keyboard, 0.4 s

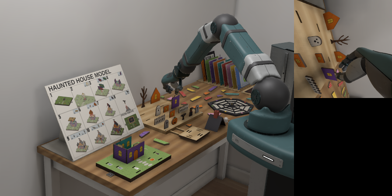R 149 709 2002, 29 82 49, -84 -2 54, 17, tips 15 31 125, 21 63 126, 4 63 125. Base. Camera 1620, 1 35 94, 100 -3 0

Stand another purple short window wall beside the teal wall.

> d16 f33 w33 e2
